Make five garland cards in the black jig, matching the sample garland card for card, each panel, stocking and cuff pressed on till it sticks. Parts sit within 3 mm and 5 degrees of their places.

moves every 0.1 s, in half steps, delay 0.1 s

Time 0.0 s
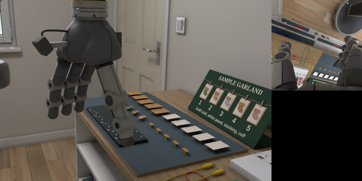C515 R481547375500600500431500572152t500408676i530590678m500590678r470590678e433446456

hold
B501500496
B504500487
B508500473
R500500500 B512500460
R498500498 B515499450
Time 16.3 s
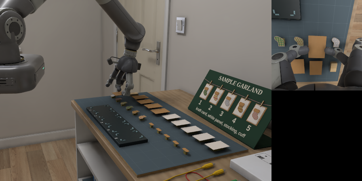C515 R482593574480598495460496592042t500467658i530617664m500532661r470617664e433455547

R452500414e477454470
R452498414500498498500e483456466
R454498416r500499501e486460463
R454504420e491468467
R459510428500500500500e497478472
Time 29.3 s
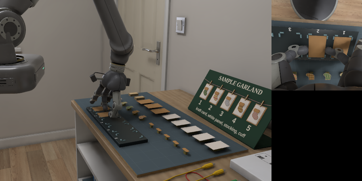C515 R474599526481598496458496590046t500464658i530620661m500534660r470621660e441444529

Rt500498500i500504496
hold
Ri500504497
Rt500501500i500505496r500502498
Ri500503497
R500492500
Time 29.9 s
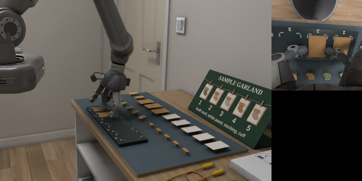C515 R474599526481598496458496590048t500463658i530625657m500534660r470623659e441444530

R500476500
R513468515i500503497e478488502
R538472543
R559484569498500500500
R570494578496500502500
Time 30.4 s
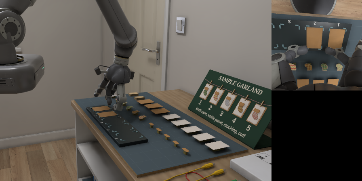C515 R480593533481598496458496591048t500463658i530622659m500534660r470623659e437443530

R572500581e520548544
R572500581498500500500
R572500581
R572500581500500500500
R570502580500500500500
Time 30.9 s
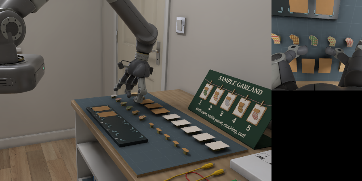C515 R500592556480598493458498591048t500463658i530622659m500534660r470623659e443456541

R570506578500500500500e533570529
R554514561500500500500
R529528531
R511526509
hold
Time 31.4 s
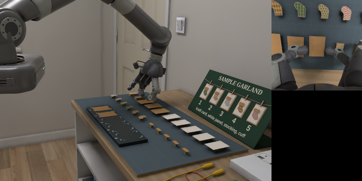C515 R513597571478597491458499591048t500463658i530622659m500534660r470623659e452473547

R500500500
hold
hold
R502506500
R502512502
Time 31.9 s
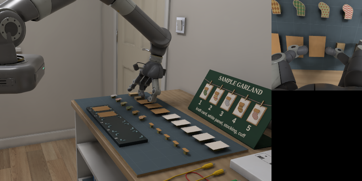C515 R514598571479598492458498591048t500463658i530622659m500534660r470623659e452474548

R500512502
R500508500
hold
hold
hold
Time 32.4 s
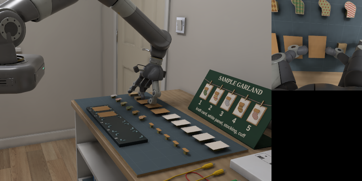C515 R514600572479598492458498591048t500463658i530622659m500534660r470623659e453475548

Rt500504500i500503498m500495500r500502498
hold
Rt500504500m500495500
Rt500502500m500499500
Rt500503499i500498502m500496498r500501499
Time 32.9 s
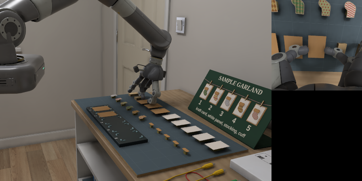C515 R514600572479598492458498591042t500466658i530624657m500531661r470622660e453475548

Ri500494505r500499501
Ri500493506r500497502
Ri500492506r500497502
Ri500493506
Ri500494505r500494504
Rr500493505
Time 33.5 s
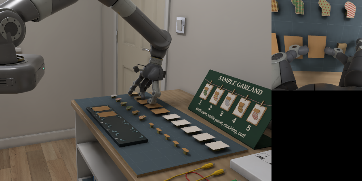C515 R514600572479598492458498591042t500466658i530615665m500531660r470618663e453475548

R500492500i500502498
R500476500m500497499r500498501
R490468485r500501499
R478470456i500499500r500503498
R465478429i500499500r500503498
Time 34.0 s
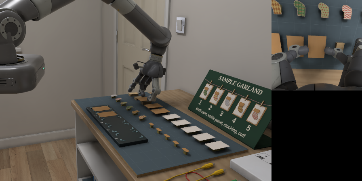C515 R513595570479598492458498591042t500466658i530616664m500531660r470612667e452471547

R455488412502500500500i500501500r500503498e477442474
R451496406
R451498404500502500500i500501499r500502499
R450500402500502500500i500503498r500502499
R450500402
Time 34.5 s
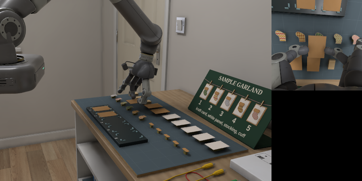C515 R500592544480598494459497591042t500466658i530615665m500531660r470616664e445452535

R448498403500500500500i500506495e488460463
R448498403r500500499e488464463
R451500406500500500500e494468458
R453504406502502500500e500472458
R463512427e507486469
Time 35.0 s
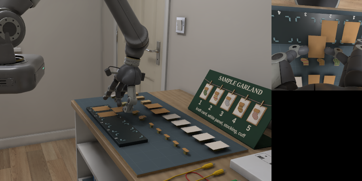C515 R486593517481598496459496591042t500466658i530617663m500531660r470616663e444442523

R480524460
R495524486
hold
R500502500
hold
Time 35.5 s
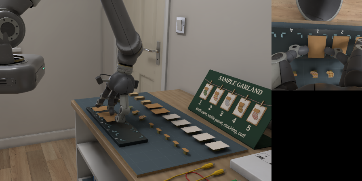C515 R482597509481598496459496591042t500466658i530617663m500531660r470617663e447443522

hold
hold
R500506502500498500500
R500510504500496500500
R500510502
